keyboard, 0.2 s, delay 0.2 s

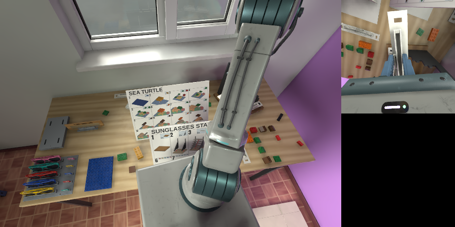R 326 627 542, 0 100 -1, -53 0 85, 20. Base. Head -14 57. Camera 871, 0 84 54, 100 0 0

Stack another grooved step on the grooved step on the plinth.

> d38 f29 w10 e2 x19
